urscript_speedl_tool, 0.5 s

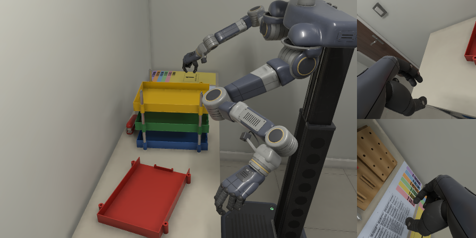R 68 661 1649, 5 92 39, -99 -1 14, 19, tips 15 22 125, 15 68 125, 7 44 74, -10 40 66, -22 39 59. L 140 646 593, -15 98 -9, 86 17 48, 28, tips 15 -25 125, 24 -68 126, 7 -69 125, -10 -41 66, -22 -39 60. Base. Camera 868, 0 52 86, 100 0 0

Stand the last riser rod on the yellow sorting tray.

speedl(in_tool([0.043, -0.048, 0.144, 0.22, -0.20, 0.39]), a=5) # right
rq_move(242) # right
set_thumb([0.002, 0.015, -0.003]) # right
set_index([0.002, -0.021, -0.003]) # right
set_middle([0.000, 0.000, -0.004]) # right
set_ring([0.000, 0.000, -0.004]) # right
set_little([0.002, 0.000, -0.003]) # right
speedl(in_tool([0.000, 0.000, 0.000, 0.00, 0.00, 0.00]), a=5) # left
rq_move(182) # left
set_thumb([0.000, 0.000, 0.000]) # left
set_index([0.000, 0.000, 0.000]) # left
set_middle([0.000, 0.000, 0.000]) # left
set_ring([0.000, 0.000, 0.000]) # left
set_little([0.000, 0.000, 0.000]) # left
set_base([0.000, 0.000, 0.000])
